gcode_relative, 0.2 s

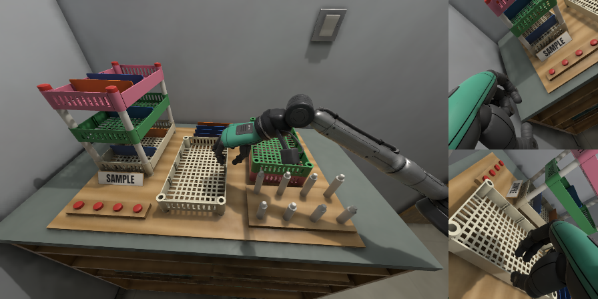R 457 -58 992, 22 12 -97, 21 96 17, 21, tips 15 29 124, 23 65 125, 6 65 126, -10 40 66, -21 39 60. L 227 445 1112, 0 0 -100, -99 15 0, 19, tips 17 -23 107, 17 -71 107, 7 -44 74, -10 -40 66, -21 -39 60. Base. Camera 149 -9 1295, 76 -9 -65, -10 -99 1

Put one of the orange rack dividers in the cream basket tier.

T1 G91 G1 X-0.2 Y4.5 Z-10.6 A-0.2 B-0.3 C2.6 S21.4
T2 G91 G1 X0.0 Y0.0 Z0.0 A0.0 B0.0 C0.0 S18.9
